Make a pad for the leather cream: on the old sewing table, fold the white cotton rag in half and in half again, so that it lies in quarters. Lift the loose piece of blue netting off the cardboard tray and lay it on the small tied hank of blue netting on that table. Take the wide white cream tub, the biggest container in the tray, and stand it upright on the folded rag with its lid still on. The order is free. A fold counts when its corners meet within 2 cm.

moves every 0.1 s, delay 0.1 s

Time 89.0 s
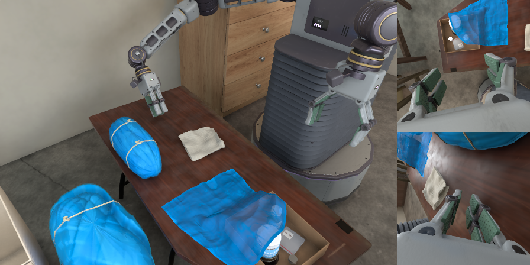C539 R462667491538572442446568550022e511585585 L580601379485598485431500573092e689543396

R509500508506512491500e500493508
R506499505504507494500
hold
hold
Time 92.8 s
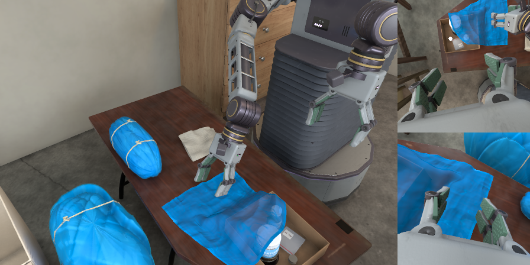C539 R511664392462584461428500570069e546579508 L580601378485598486431500573092e689542396

hold
hold
R500503502
R500509502
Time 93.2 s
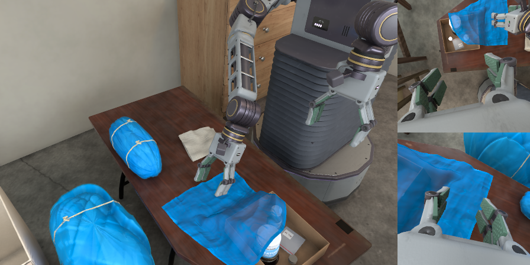C539 R511664392462584461428500570069e546579509 L580601378485598486431500573092e689542396

R501514501
R501517501
R501516502
R500512502
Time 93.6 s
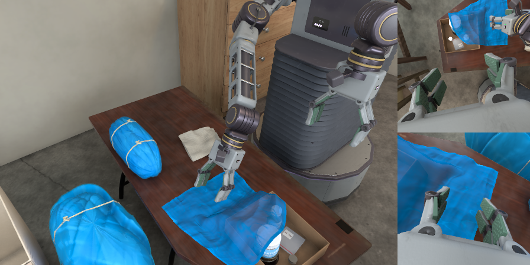C539 R511671392462584461428500570070e548584508 L580601378485598486431500573092e689542396

R500507502
R501504502
R501502502
hold
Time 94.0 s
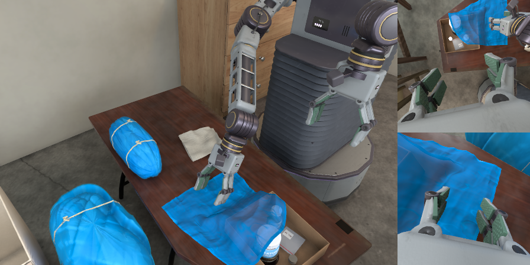C539 R511674392462584461428500570070e550587507 L580601379485598485431500573092e689542396

hold
R501501502500500500490
hold
hold
R501502503500500500497
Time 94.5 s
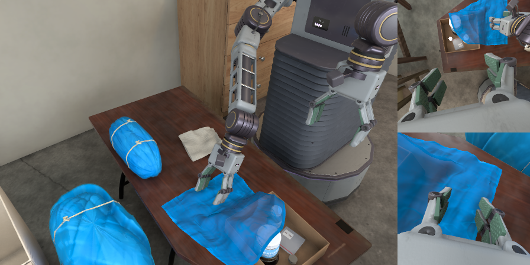C539 R511674392462584461428500570062e551587507 L580601379485598486431500573092e689542396

hold
hold
R501502502500500500490
R502502503
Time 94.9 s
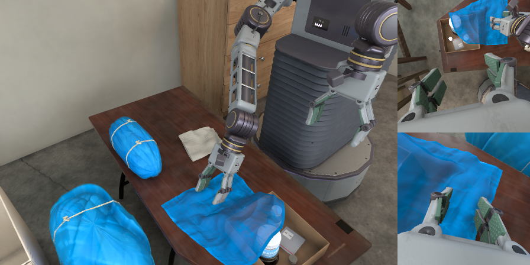C539 R511674392462584461428500570058e550587507 L580601379485598486431500573092e689542396

R502502503500500499490
R502502503500500499490
R502502503500500500492
hold
